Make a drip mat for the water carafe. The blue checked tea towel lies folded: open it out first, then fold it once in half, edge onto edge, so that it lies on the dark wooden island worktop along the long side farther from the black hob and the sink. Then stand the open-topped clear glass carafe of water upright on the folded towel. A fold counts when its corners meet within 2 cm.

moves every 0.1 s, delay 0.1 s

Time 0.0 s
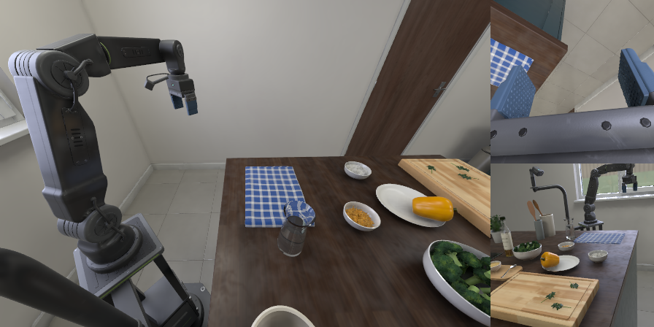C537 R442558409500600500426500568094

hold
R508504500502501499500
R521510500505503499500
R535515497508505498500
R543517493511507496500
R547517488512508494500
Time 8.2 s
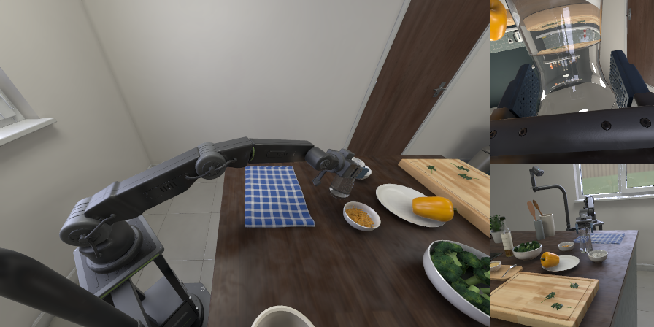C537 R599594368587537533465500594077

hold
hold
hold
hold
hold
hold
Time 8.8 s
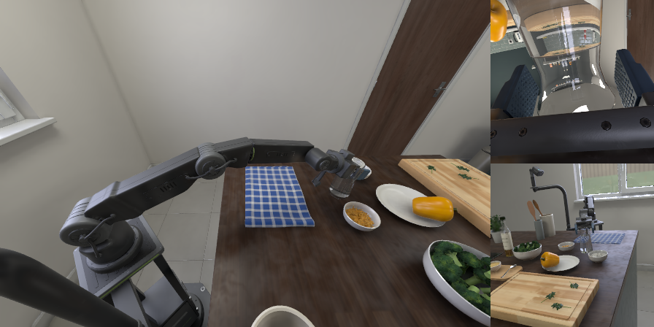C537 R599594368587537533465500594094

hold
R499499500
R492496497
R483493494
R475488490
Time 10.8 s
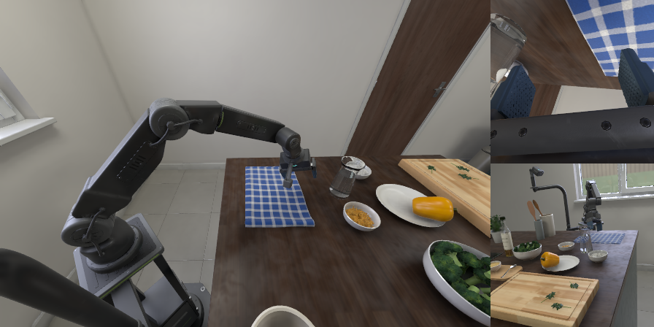C537 R549607369534592518406531516094

R463511498484473516500
R465509497486474516500
R470508497490477514500
R477507497493482511500
R487504498496490506500
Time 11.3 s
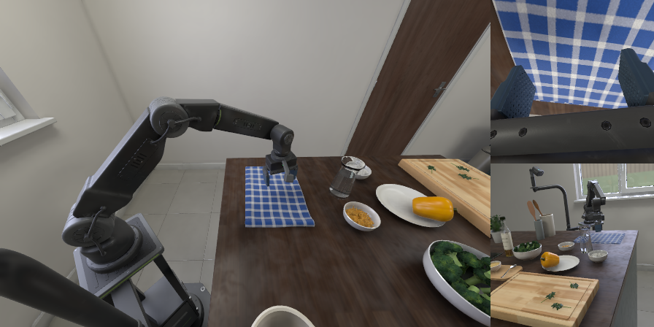C537 R531612368504600503406504467094

hold
hold
hold
R501510501
R501520501
R501527501
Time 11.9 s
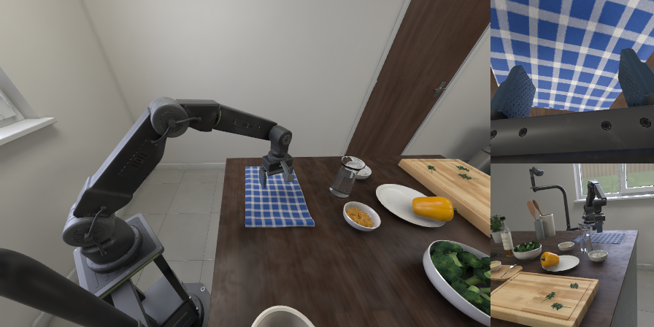C537 R529616368500600500408500462094

R501526500
R501524500
R501519500
R500515500
R500511500
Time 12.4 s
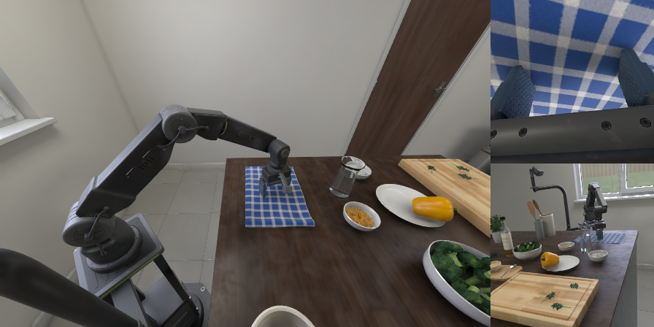C537 R530626368500600500408500462094

R500512500
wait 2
R500511496500507500500
R499511492500515500500
R499511486500524500500
R498511481500531501500
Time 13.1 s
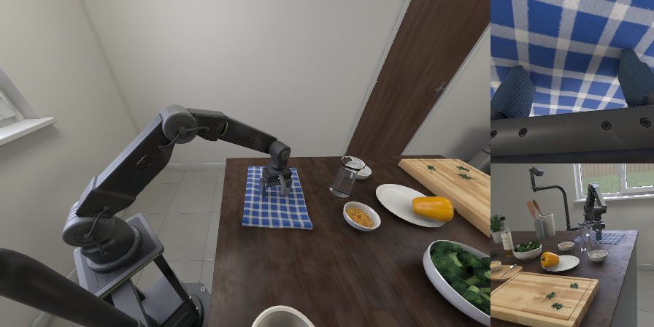C537 R530627366500600500402500479094

R498511478499534501500
R497511478499535500500
R496511478499535500500
R496511477500535501500
R495511477500535501500
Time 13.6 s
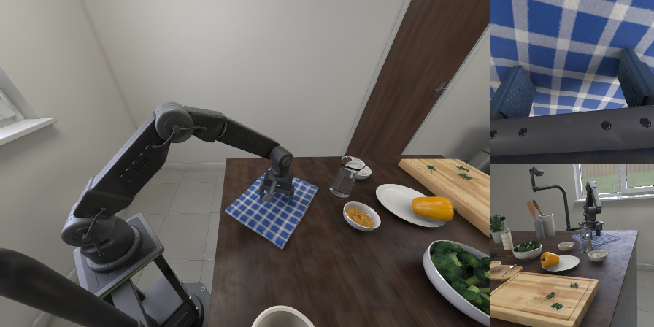C537 R530627356500600501408500538094

R494511477499535501500
R493511478499535501500
R493511478499535501500
R493511477499535501500
R492511477500534501500
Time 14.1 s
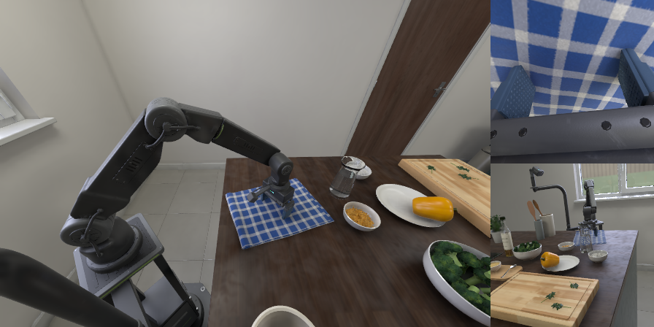C537 R528627346501600501446500584094

R491511477500535501500
R490511477500535502500
R489511478500535502500
R488511478500535502500
R487511478500535501500
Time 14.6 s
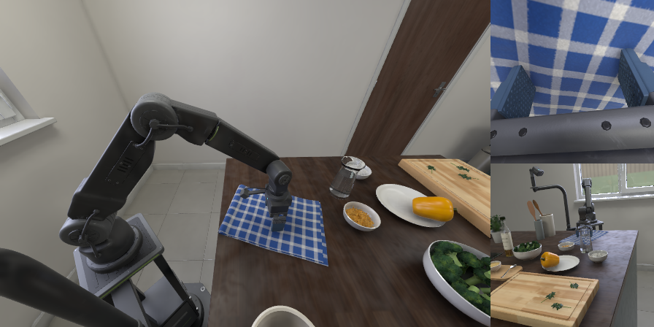C537 R525627336501600500503500600094

R487511477500535501500
R486511478501535501500
R485511478501535502500
R484511479501535501500
R484511478501536501500
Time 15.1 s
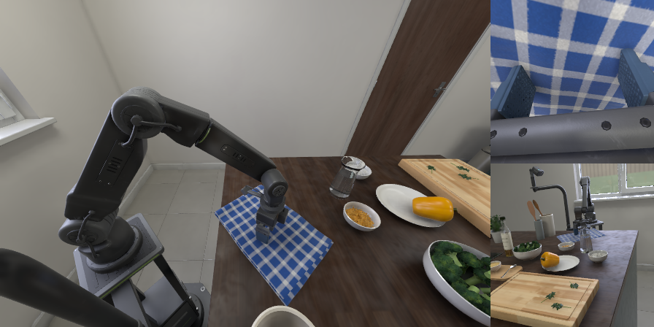C537 R520627325501600500559500580094

R482511478501536501500
R482511479501534501500
R484511483500528500500
R487510487500521500500
R491505493501512500500
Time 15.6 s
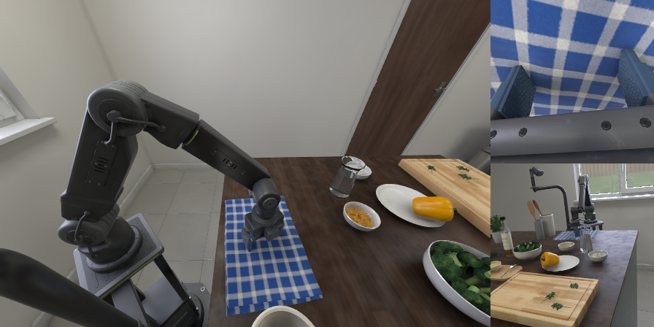C537 R514627316501600499591500541094

R494498497
R497484499
R499471499500501500500
R500476499
hold
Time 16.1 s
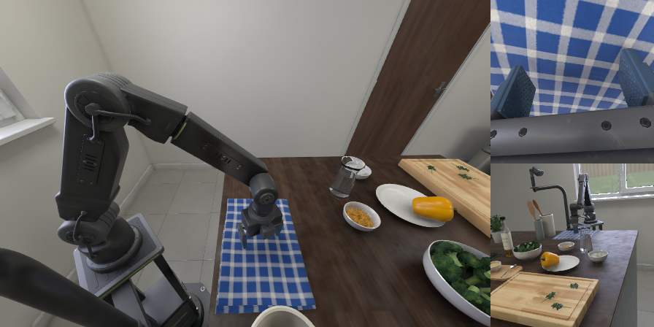C537 R512618316500600500593500536094

R500499500
hold
hold
R503499499500485500460
R506497498500470500460
R508496497500463500460
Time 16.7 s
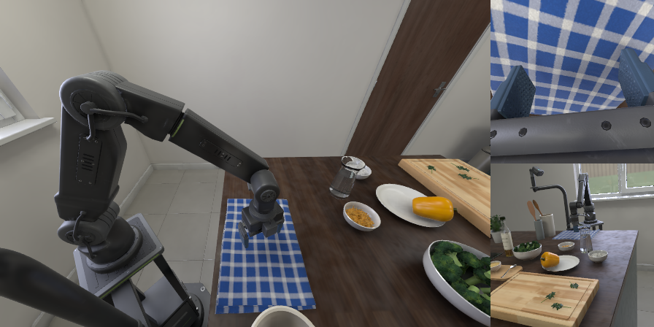C537 R514617315500600500580500560094

R508496497500462500500
R507497496500463500500
R507497496500463500460
R507497496500463500461
R508497497500462500500
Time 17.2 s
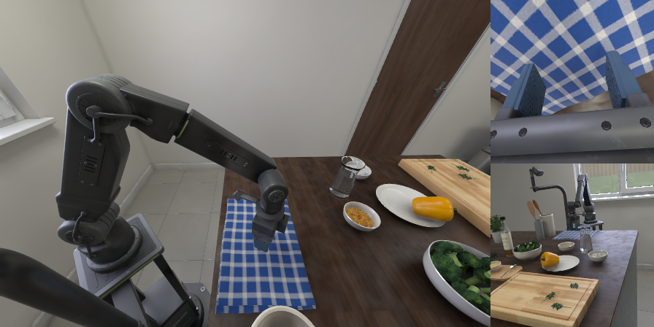C537 R517615313500600500524500597055

R508497496500462500500
R507497495500463500500
R507498495500463500500
R508498495500463499500
R509498494500463499500
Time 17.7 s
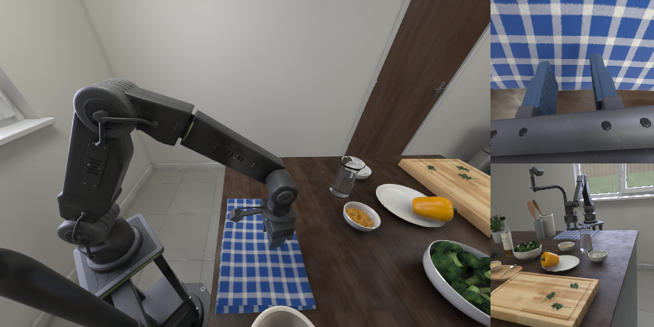C537 R522614311500600500458500591038

R509498493500463500500
R510498492500462500500
R510499491500462500500
R510500491499463500500
R510500490499463500500
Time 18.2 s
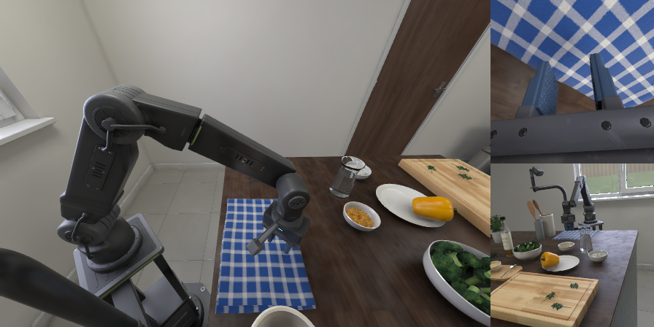C537 R526614307500600500414500551038

R509500489500463500500
R508500488500463500500
R508501485500465500500
R509502480500469500500
R509502474500478500500
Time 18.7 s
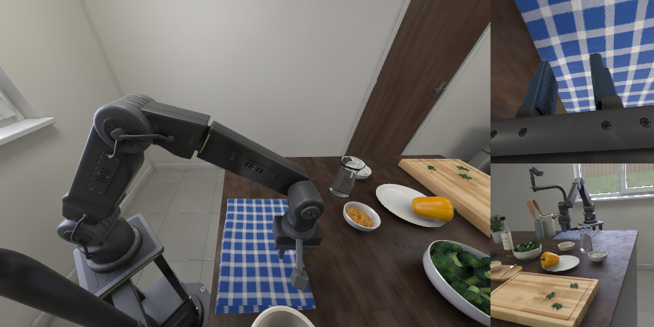C537 R531614299500600500401500490038

R507502471500486500500
R505503473500491500500
R503502479500494500500
R502502488
hold
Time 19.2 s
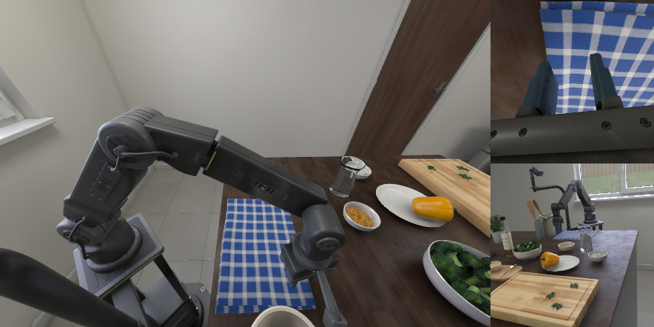C537 R534615288499600500404499474038

R500500500
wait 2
R499510500
R499520500500501499500
R499525500
R500522500500501500500
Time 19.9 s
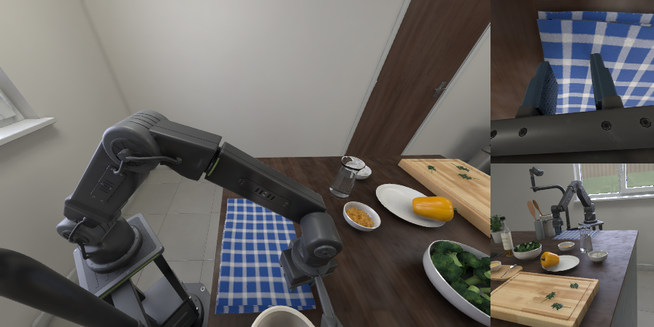C537 R533622287500600500403500474038

R500518500
R500512500
R500506500
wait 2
R500504500500500500490
R500504500500500500490
R500504500501500500490
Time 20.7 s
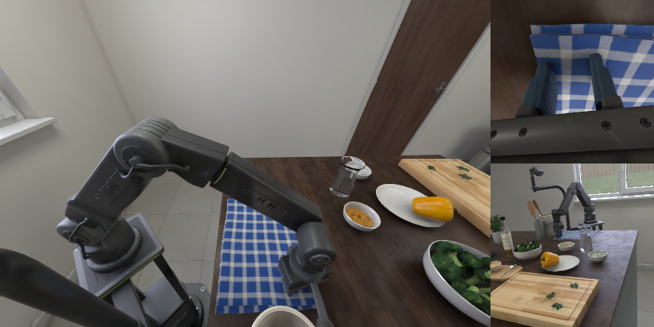C537 R533626287500600499403500475037

R500503500501500500490
R500504500500500500490
R500504500500500500490
R499504500500500500490
R499504500501500500490
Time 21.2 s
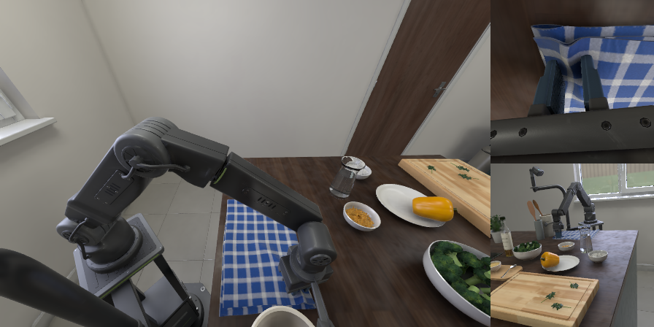C537 R534626287500600500403500475020

R499504500501500500490
R499504500500500501490
R499504500500500501494
R499504500500500500495
hold
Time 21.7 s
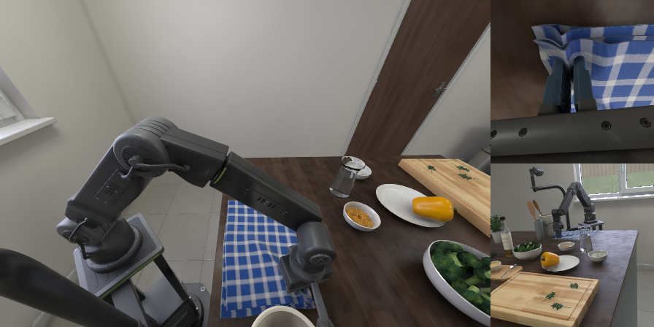C537 R534626287500600500403500475006

hold
hold
R499504500501500501490
hold
hold
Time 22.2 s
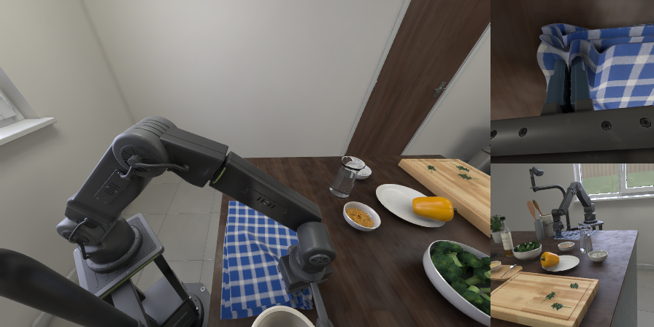C537 R533626287500600500403500475004

R500501500
R500495500
R500492500
R500493500
hold
hold
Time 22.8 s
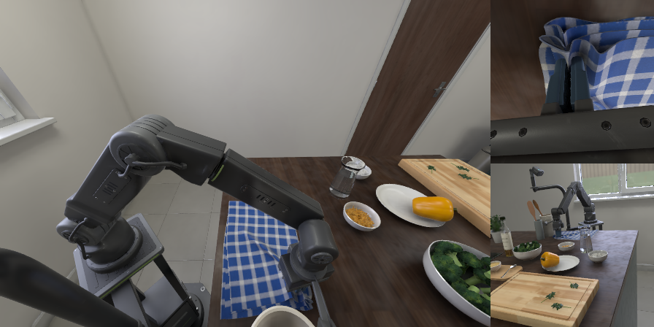C537 R533624288500600500403500475004

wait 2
R499493504494499500500
R497486508488499499500
R492482511485502499500
R485483512487505499500
R478486513490508498500
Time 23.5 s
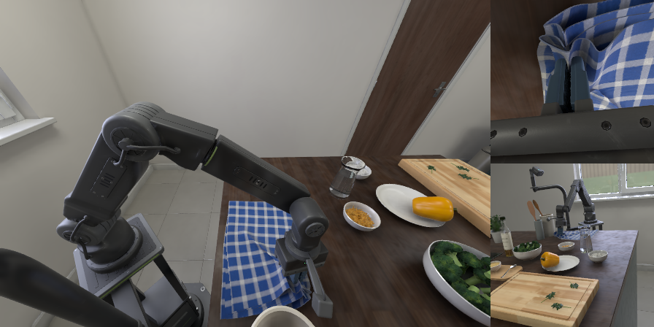C537 R530617292501598482402497478004

R475490512493509498500
R478493509496508498500
R483495507497506499500
R491498504498504500500
hold
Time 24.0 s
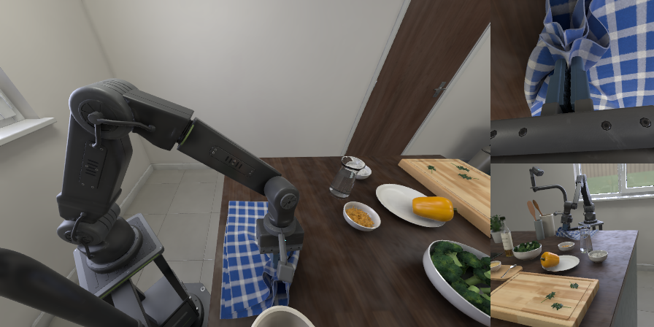C537 R520614296501597474400499491004

hold
hold
hold
R508503496502497500500
R517507492504494501500
R525512487507490503500
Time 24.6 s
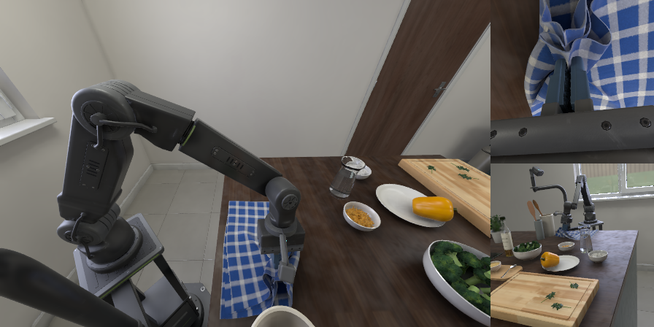C537 R524615294501597477401498487004

R529515485508488503500
R523519486511491501500
R514521489513496500500
R507518492512500500500
R503513495509501500511
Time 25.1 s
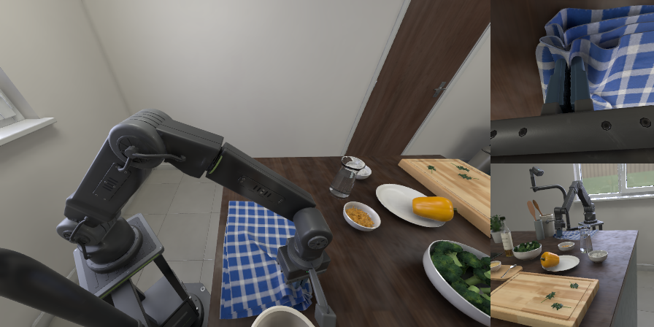C537 R534624288500600496403499475004

R500508497
R499505499
R499502500
hold
R499498500
R499497500
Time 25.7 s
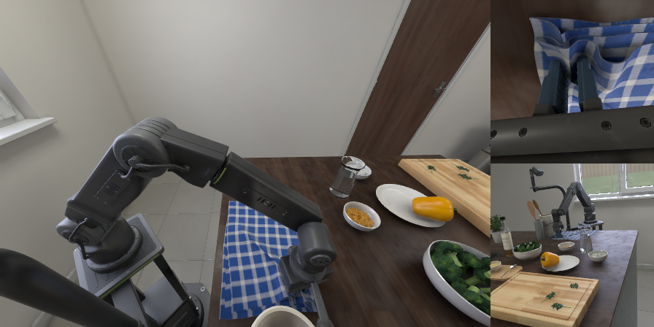C537 R534626287500600500403500475015

R500497500
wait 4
R500500500500500500493
R500500500500500500493
R500500500500500500493
hold
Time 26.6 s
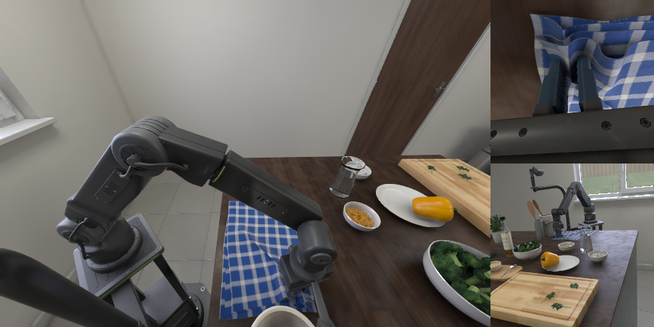C537 R534625287500600500403500475015

hold
hold
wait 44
R500499501
R499493503496499500500
R499486505491499500500
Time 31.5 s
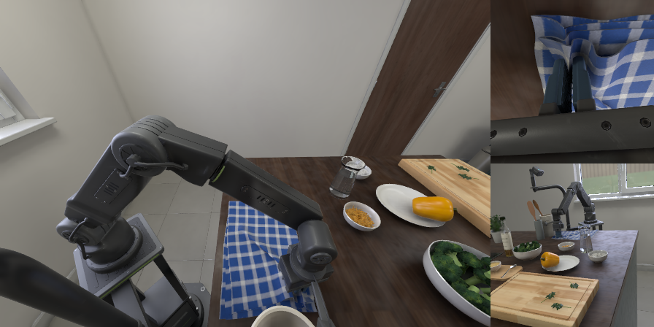C537 R533624288500600498403500475006

R500483506489499500500
R500485506490499500500
R500491504494499500500
hold
hold
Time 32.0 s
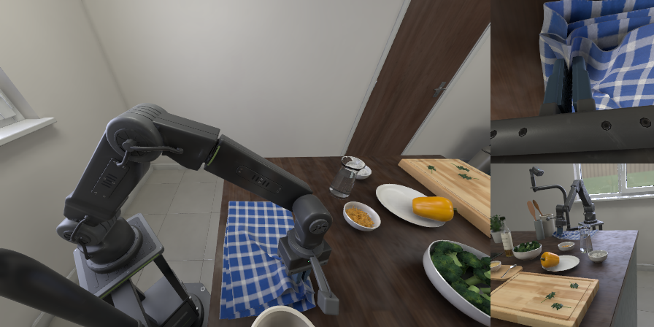C537 R533618290500599485404496474006

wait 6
R500506498503500500500
R500512496506501500500
R500515495508501500500
R501515495509501500500
R501513496507501500500
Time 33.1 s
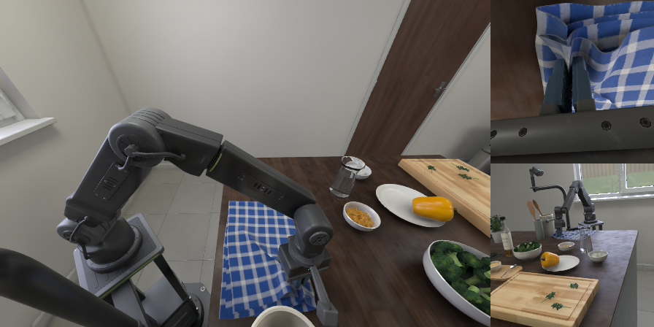C537 R533623289500600493403498474006

R500510497505501500509
hold
R500503499501500500500
hold
R500500499500499500500
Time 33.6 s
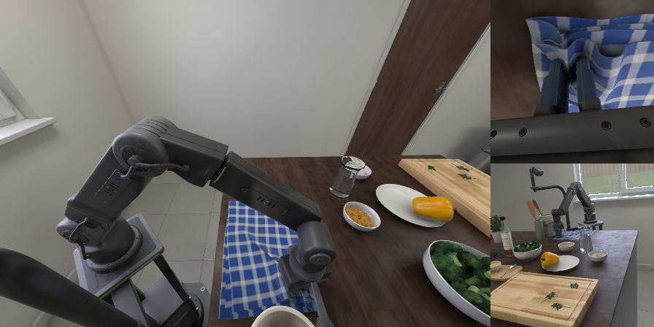C537 R534626287500600500403500475015

R500497497500496500500
R500494495500494500500
R500494496500495500500
hold
hold
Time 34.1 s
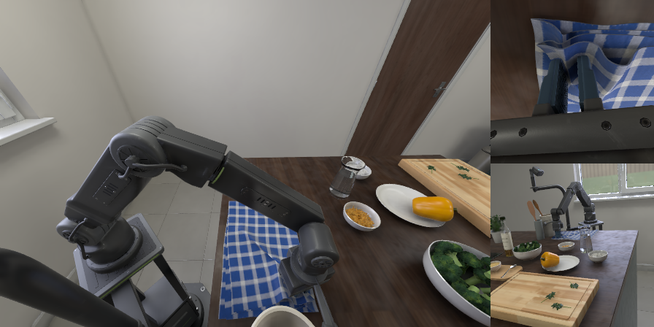C537 R534624286500600500405500469015

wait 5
R498500500500498500500
R496500501500496500492
R496500501500497500492
R498500500500499500485
hold
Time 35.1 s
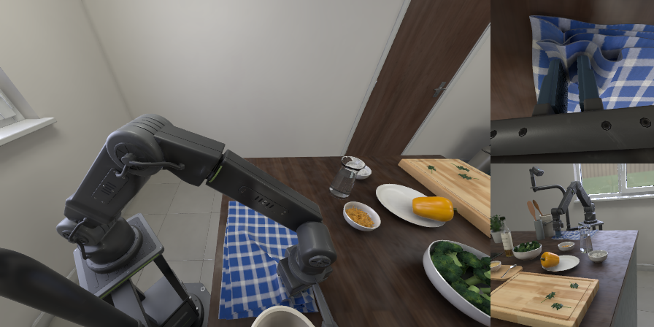C537 R532624286500600500406500465015

hold
hold
hold
hold
R500499501499500500500
R500492503495501500500
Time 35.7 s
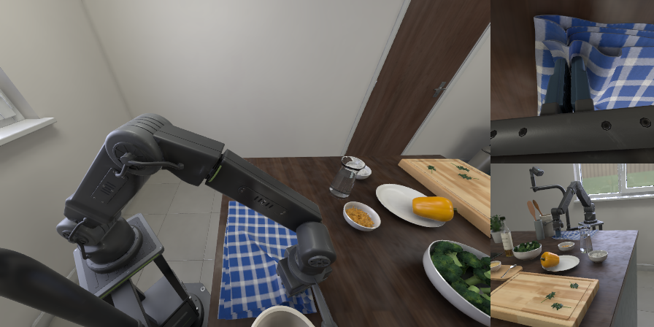C537 R532624286500600500406500465004

R501485506490502500500
R501482506488502500500
R500484506489502499500
R500490504493502499500
hold
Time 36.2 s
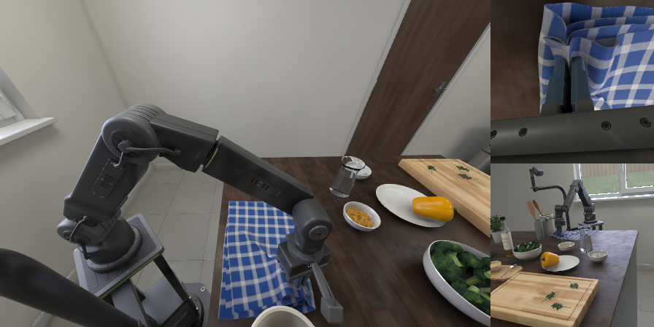C537 R532617289501599484405496469004

R500499500
hold
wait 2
R501506498504501500500
R503512497508501500500
R503515496509502501500
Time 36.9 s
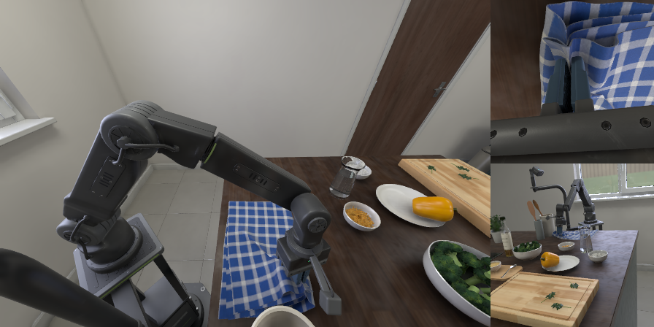C537 R533618288501599486405496470004

R503515496509502501500
R503512497508501500500
R502509498506501499510
R501504499503501500509
hold
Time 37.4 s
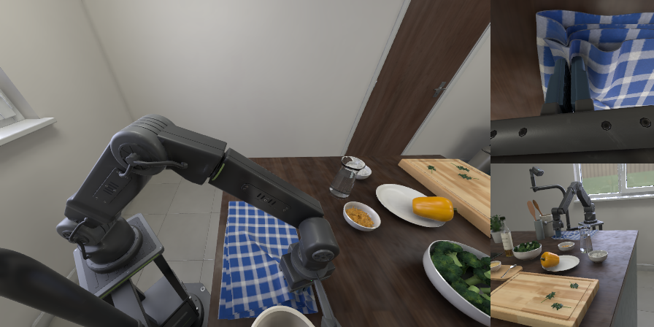C537 R534624287500600500404500472008

hold
R500501500
R500504500
R500506500
R500506500
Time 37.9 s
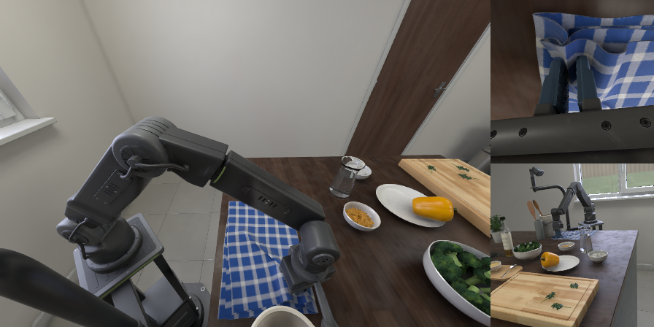C537 R534625287500600500404500472013

R499506500500500500511
hold
R498505500500500500522
hold
R498504500500500501529
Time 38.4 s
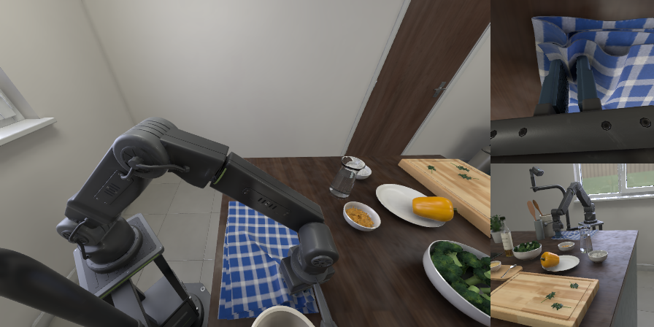C537 R534626287501600500404501472022

R498503500
R498502499
R498502499
R498501500
R499494500
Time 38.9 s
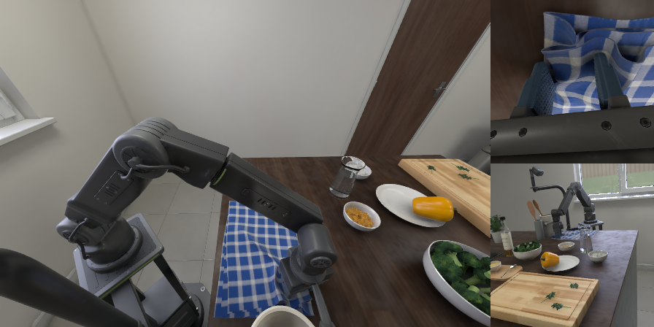C537 R533626287500600500404500472046

R499488500
R500489500
hold
hold
hold
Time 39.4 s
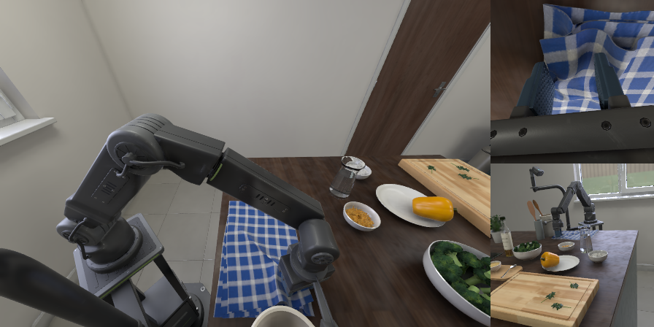C537 R533623287500600500404500472046

R501493501498501505488
R503487502497502510500
R506490501497503514500
R508496498497504516500
R510500497496504518500
R511501497496504518500
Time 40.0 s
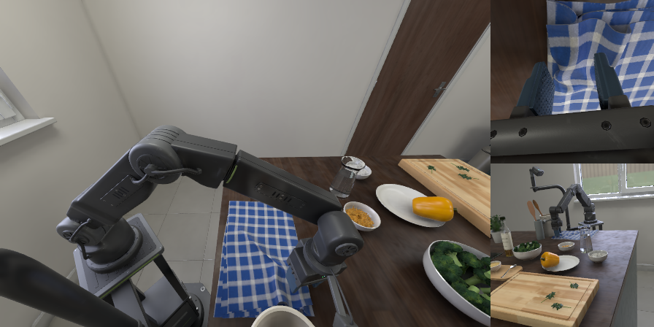C537 R536619287478598496405478477040

R511502497496504517500
R510501496497503515500
R505500498498502509500
hold
hold
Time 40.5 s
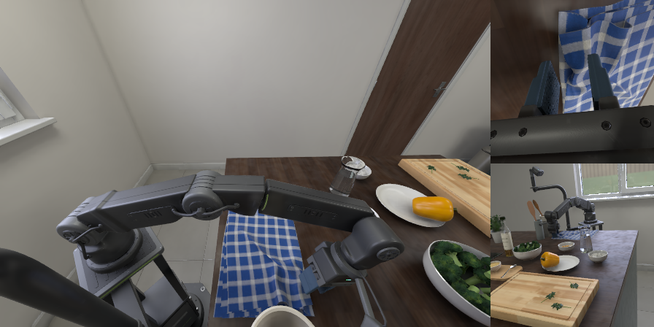C537 R540619285455589492412455484034

R501500500500500500500
hold
hold
hold
R503497511499507492514
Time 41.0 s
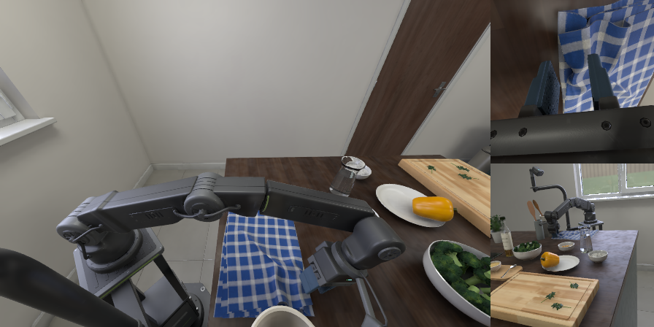C537 R540619285455589492412455484034

R506495521498515484500
R508493527498520478500
R507495525497522477500
R505496518497527482500
R502498509498531490500
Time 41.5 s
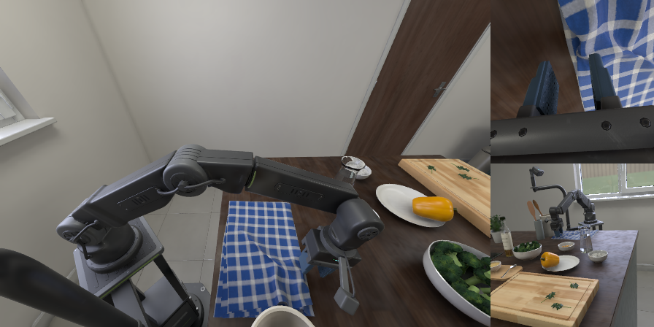C537 R543617296483599498402484514046

R501499504498533494500
R500499501498534496500
R499500500498535496500
R499501497498535496500
R499501496499534496500
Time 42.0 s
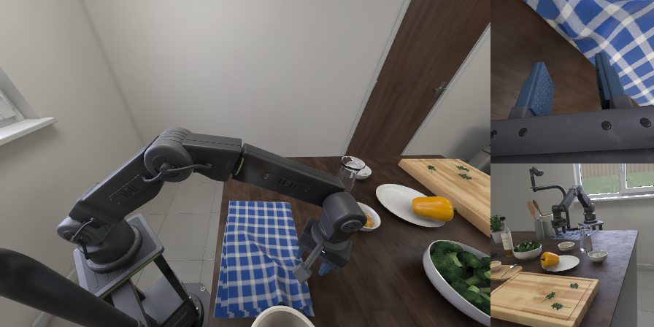C537 R543617298494600501427495569048

R499500493499534496500
R497502486498534497500
R496503478499532498500
R495503474500527499500
R496503473500521499500
